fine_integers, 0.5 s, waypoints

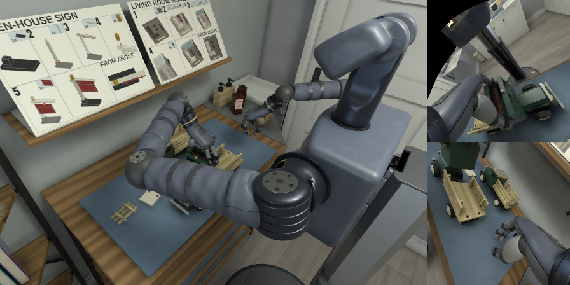R 430 -269 149, 0 0 -100, 82 58 0, 16, tips 14 32 124, 24 62 126, 7 62 125, -10 40 66, -21 39 59. L 441 44 187, -1 0 -100, 98 17 -1, 87, tips 14 4 125, 24 -99 126, 7 -98 126, -10 -43 56, -22 -42 51. Base. Camera -21 541 820, 49 -60 -63, -75 -66 5
42981,-26937,14908,-14462,-27877,43,1551,1444,3151,12416,2357,6202,12550,664,6203,12508,-1009,4015,6589,-2114,3878,5944,44141,4446,18713,-20132,-23999,77,8742,1412,417,12502,2378,-9884,12636,681,-9767,12563,-1000,-4307,5575,-2193,-4157,5108,0,0,0

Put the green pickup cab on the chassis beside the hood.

42957,-26933,14942,-14463,-27880,44,1601,1396,3183,12423,2296,6226,12554,666,6204,12509,-1017,4011,6554,-2076,3884,5947,43180,3258,15847,-21495,-22726,124,7291,1712,-3483,12503,2245,-8383,12835,695,-8056,12465,-1012,-4333,5563,-2115,-4075,5191,9,-1,5
